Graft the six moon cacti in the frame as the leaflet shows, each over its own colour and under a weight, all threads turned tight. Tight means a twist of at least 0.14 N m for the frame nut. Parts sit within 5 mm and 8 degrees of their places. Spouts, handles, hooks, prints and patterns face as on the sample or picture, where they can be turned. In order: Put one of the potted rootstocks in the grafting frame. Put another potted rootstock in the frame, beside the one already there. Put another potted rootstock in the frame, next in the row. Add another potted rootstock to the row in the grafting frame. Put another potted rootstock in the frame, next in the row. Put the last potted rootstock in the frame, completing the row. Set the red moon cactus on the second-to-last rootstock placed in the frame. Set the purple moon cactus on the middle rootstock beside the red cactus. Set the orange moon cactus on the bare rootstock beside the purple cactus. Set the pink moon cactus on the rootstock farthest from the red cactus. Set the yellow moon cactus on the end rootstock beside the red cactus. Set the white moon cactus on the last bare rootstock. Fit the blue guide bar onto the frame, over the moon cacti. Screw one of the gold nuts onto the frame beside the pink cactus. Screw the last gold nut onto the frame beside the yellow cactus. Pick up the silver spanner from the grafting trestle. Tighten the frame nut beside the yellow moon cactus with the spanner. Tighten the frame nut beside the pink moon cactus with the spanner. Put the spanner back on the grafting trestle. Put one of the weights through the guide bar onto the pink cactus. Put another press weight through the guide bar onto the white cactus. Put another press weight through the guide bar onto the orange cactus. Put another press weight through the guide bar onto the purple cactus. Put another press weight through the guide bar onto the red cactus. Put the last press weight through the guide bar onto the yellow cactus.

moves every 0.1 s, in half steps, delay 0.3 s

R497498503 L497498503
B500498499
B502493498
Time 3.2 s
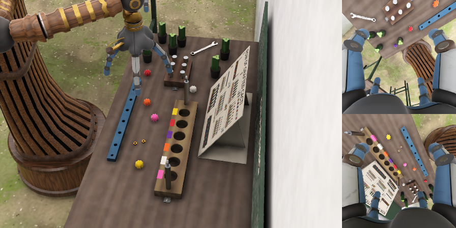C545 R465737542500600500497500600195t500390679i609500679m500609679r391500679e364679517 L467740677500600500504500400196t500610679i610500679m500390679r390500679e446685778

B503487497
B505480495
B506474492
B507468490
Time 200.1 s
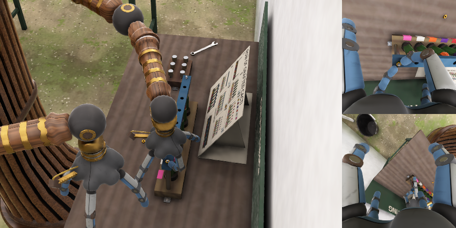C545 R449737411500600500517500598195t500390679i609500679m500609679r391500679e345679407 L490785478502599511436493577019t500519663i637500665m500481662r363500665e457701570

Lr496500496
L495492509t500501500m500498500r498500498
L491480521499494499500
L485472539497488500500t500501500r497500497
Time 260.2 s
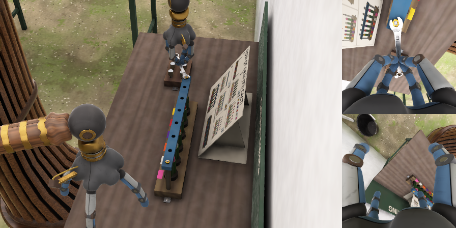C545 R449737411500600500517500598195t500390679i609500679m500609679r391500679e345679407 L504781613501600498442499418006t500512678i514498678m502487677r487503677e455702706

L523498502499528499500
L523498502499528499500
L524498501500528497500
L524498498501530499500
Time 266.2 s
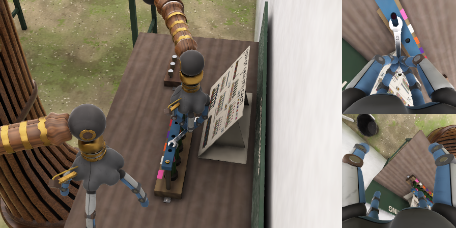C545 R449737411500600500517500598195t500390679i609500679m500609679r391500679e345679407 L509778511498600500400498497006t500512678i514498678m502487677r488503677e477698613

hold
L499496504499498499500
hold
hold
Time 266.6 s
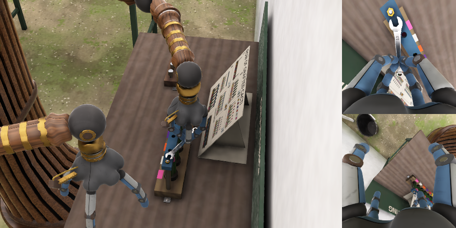C545 R449737411500600500517500598195t500390679i609500679m500609679r391500679e345679407 L507780503499600499400499496006t500512678i514498678m502487677r487503677e474699602

hold
L497498503
L496500502
L493502496499498501500
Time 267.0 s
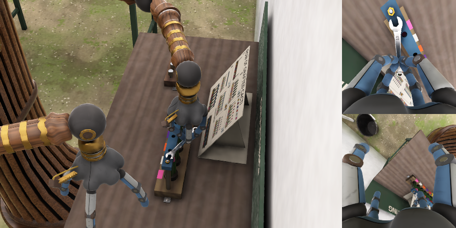C545 R449737411500600500517500598195t500390679i609500679m500609679r391500679e345679407 L508780502499600499400499495006t500512678i514498678m502487677r487503677e474699602

L490502488
L490502485499498499500
L491500486
L491498489
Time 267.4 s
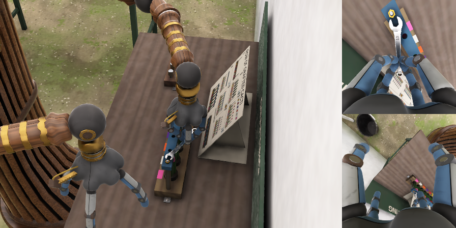C545 R449737411500600500517500598195t500390679i609500679m500609679r391500679e345679407 L507781501499600499400499494006t500512678i514498678m502487677r487503677e474699602

L493496493
hold
hold
hold
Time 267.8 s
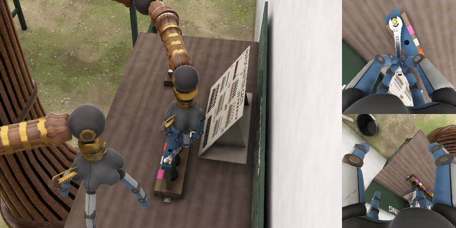C545 R449737411500600500517500598195t500390679i609500679m500609679r391500679e345679407 L505781498499600499400499494006t500512678i514498678m502487677r487503677e473699599

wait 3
L496496502
hold
hold
L500496500500506500500
L504496496500510500500
L508498491499518501500
L511498488499524501500
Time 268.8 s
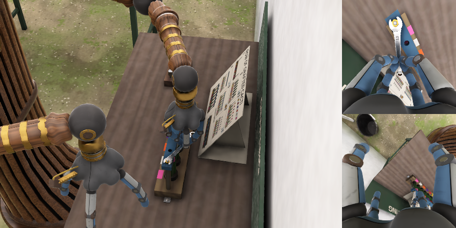C545 R449737411500600500517500598195t500390679i609500679m500609679r391500679e345679407 L505781498500600499400500494006t500512678i514498678m502487677r487503677e472699598

L514498485500526500500
L512496484499528499500
L511496483499530499500
L511496483500528500500
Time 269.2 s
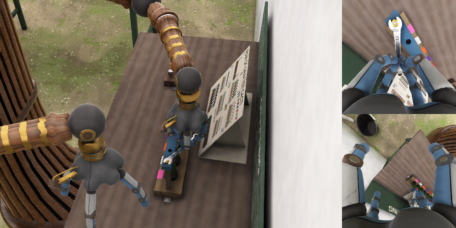C545 R449737411500600500517500598195t500390679i609500679m500609679r391500679e345679407 L508781496499600499400499506006t500512678i514498678m502487677r487503677e471699594

L509496481500528500500
L508498480499528499500
L507496481497528500500
L505496483497526500500
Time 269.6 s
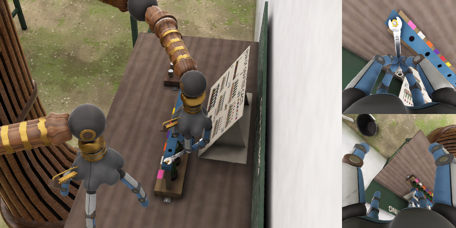C545 R449737411500600500517500598195t500390679i609500679m500609679r391500679e345679407 L511781492499600500404499527005t500512678i514498678m502487677r487503677e468699587

L502496486499520499500
L500496492500514500500
L497496497
L496498502499502499500
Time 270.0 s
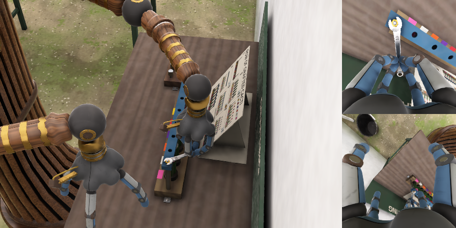C545 R449737411500600500517500598195t500390679i609500679m500609679r391500679e345679407 L514781487498600499412499547005t500512678i514498678m502487677r487503677e464699579

hold
hold
L493496507500494500500
L492496512500488500500
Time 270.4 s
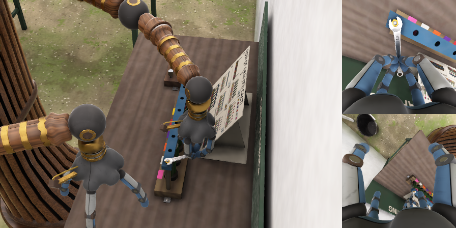C545 R449737411500600500517500598195t500390679i609500679m500609679r391500679e345679407 L514781486499600500415499552005t500512678i514498678m502487677r487503677e462699576

L493496510499490501500
L497496509
L502498510
L509498514
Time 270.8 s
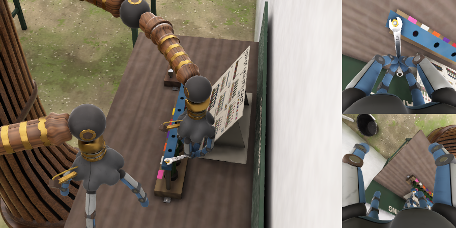C545 R449737411500600500517500598195t500390679i609500679m500609679r391500679e345679407 L514781486499600500413499549006t500512678i514498678m502487677r487503677e463699578

L513498515
L510494515
L503478511500496500500
L496464504500492500500
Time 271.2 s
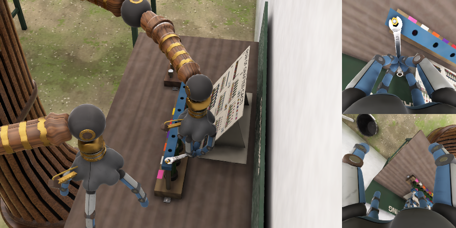C545 R449737411500600500517500598195t500390679i609500679m500609679r391500679e345679407 L515781488498600499412499547005t500512678i514498678m502487677r488503677e463699579

L487464499501484499500
L479474496501474499500
L477488495500468500500
L476496494499464501500
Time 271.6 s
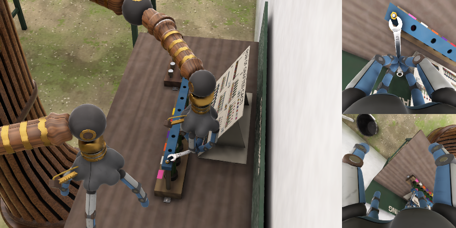C545 R449737411500600500517500598195t500390679i609500679m500609679r391500679e345679407 L517777489498600499410499544005t500512678i514498678m502487677r488503677e464697580

L474498495499462501500
L474498495500462500500
L474498495500462500500
L472498492500462500500
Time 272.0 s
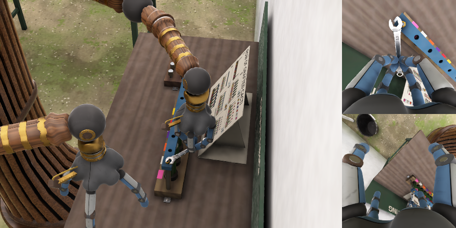C545 R449737411500600500517500598195t500390679i609500679m500609679r391500679e345679407 L512774487499600499403499523005t500512678i514498678m502487677r488503677e465695581

L474498492500462500500
L474498492499464499500
L474498495497464500500
L474498495499462501500
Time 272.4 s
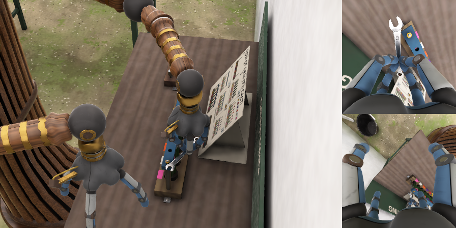C545 R449737411500600500517500598195t500390679i609500679m500609679r391500679e345679407 L507775485499600499400499493005t500512678i514498678m502487677r488503677e465695582

L476498494500462500500
L474498492500462500500
L473498494500462500500
L473498494500462500500
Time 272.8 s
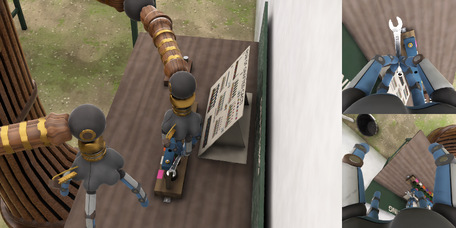C545 R449737411500600500517500598195t500390679i609500679m500609679r391500679e345679407 L502775483500600498406499465005t500512678i514498678m502487677r488503677e466695583

L476498494500464500500e490510485
L476498494499466501500e491510483
L483498498499478501500e493508487
hold
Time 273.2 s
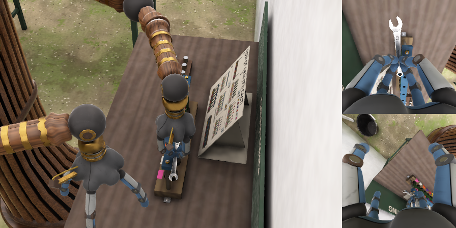C545 R449737411500600500517500598195t500390679i609500679m500609679r391500679e345679407 L497775481500600499421499439005t500512678i514498678m502487677r488503677e465695582

hold
hold
hold
hold
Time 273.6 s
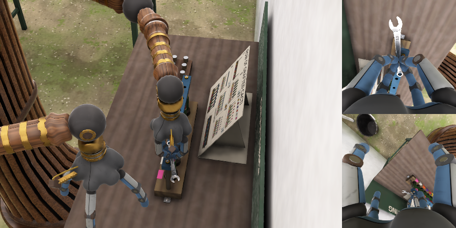C545 R449737411500600500517500598195t500390679i609500679m500609679r391500679e345679407 L494775479500600499432499427005t500512678i514498678m502487677r487503677e465696581

L487498499500484500500
L477498495500468500500
L474498492499462499500
L474498492499462499500
L476498494500462500500
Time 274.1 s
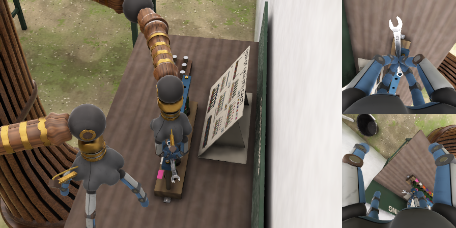C545 R449737411500600500517500598195t500390679i609500679m500609679r391500679e345679407 L493775479500600499435499424005t500512678i514498678m502487677r487503677e465696581

L476498494500462500500
L474500492500462500500
L474500492500462500500
L473498494500462500500
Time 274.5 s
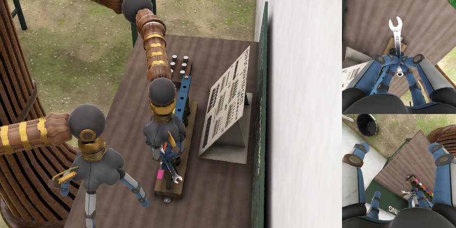C545 R449737411500600500517500598195t500390679i609500679m500609679r391500679e345679407 L488775477501600499460499408005t500512678i514498678m502487677r487503677e464696580

L473498494500462500500
L474498492500464500500
L476500494500464500500
L476500494500462500500
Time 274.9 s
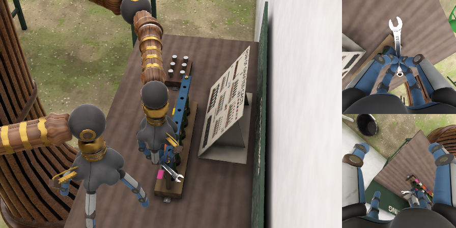C545 R449737411500600500517500598195t500390679i609500679m500609679r391500679e345679407 L483776474501600499489499401005t500512678i514498678m502487677r487503677e463697578

L474500492500462500500
L474498492500462500500
L474498492499462499500
L474498492499462499500
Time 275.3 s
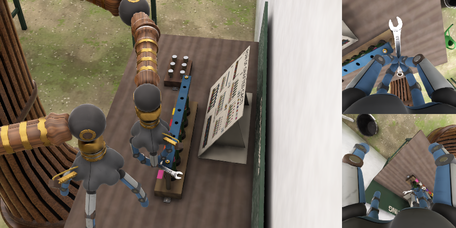C545 R449737411500600500517500598195t500390679i609500679m500609679r391500679e345679407 L477776472501600500521500402005t500512678i514498678m502487677r487503677e461697576

L476500494500464500500
L476500494500464500500
L474498492500462500500
L474498492500462500500
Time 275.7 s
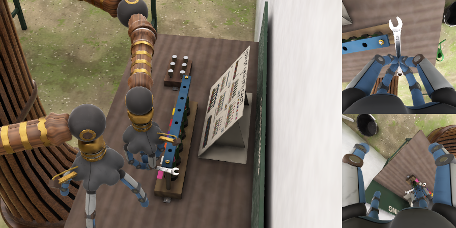C545 R449737411500600500517500598195t500390679i609500679m500609679r391500679e345679407 L473776470502600500545499411005t500512678i514498678m502487677r487503677e461697574

L476500494500462500500
L474502495500462500500
L476504494500466500500e484516485
L480508495500474500500
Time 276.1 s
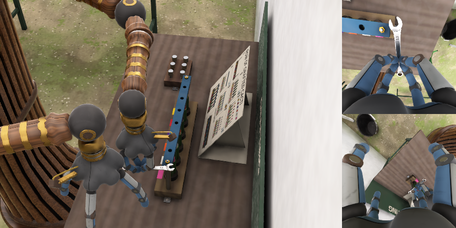C545 R449737411500600500517500598195t500390679i609500679m500609679r391500679e345679407 L468777467501600501569500428005t500512678i514498678m502487677r487503677e459697572

L487512499500482500500
L493508502499490499500
hold
L499498504500500500500
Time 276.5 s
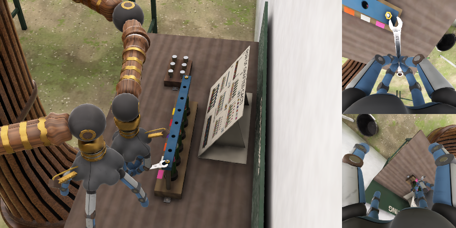C545 R449737411500600500517500598195t500390679i609500679m500609679r391500679e345679407 L463779465501600501586500449005t500512678i514498678m502487677r487503677e457700569

hold
hold
L503500506
L510504510500498500500
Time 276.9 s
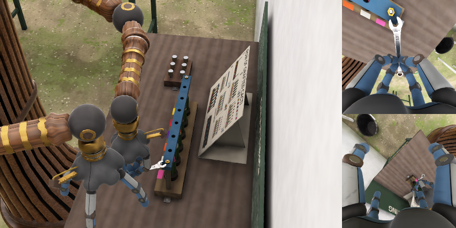C545 R449737411500600500517500598195t500390679i609500679m500609679r391500679e345679407 L463780465501600501587499451005t500512678i514498678m502487677r487503677e457700570

L513504512
L512500514
L510496512
L509496511
